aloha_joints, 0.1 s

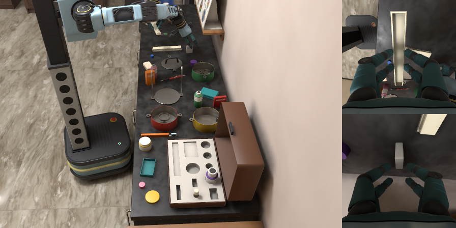R joints 94 7 -121 63 76 -53 -16, 653 -54 63, 49 -5 -87, 10 99 0, 30, tips 19 -23 131, 19 23 131, -19 22 131, -19 -22 131. L joints 106 24 -109 98 -77 76 69, 456 56 147, 0 0 -100, 100 -1 0, 19, tips 18 17 130, 19 -18 131, -19 -18 130, -19 17 130. Torso joints 710. Base. Camera 47 -1602 1013, 22 71 -68, 96 -29 0
[1.850, 0.423, -1.906, 1.711, -1.348, 1.326, 1.212, 0.17, 0.018, 0.017, 0.130, 0.019, -0.018, 0.131, -0.019, -0.018, 0.130, -0.019, 0.017, 0.130, 1.632, 0.115, -2.106, 1.098, 1.329, -0.919, -0.274, 0.27, 0.019, -0.023, 0.131, 0.019, 0.023, 0.131, -0.019, 0.022, 0.131, -0.019, -0.022, 0.131, 0.710, 0.000, 0.000, 0.000]

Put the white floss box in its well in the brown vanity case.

[1.850, 0.423, -1.906, 1.712, -1.348, 1.326, 1.212, 0.04, 0.018, 0.008, 0.127, 0.019, -0.002, 0.125, -0.019, -0.003, 0.124, -0.019, 0.004, 0.125, 1.606, 0.106, -2.116, 1.082, 1.303, -0.899, -0.258, 0.27, 0.019, -0.024, 0.131, 0.019, 0.023, 0.131, -0.019, 0.023, 0.131, -0.019, -0.023, 0.131, 0.710, 0.000, 0.000, 0.000]
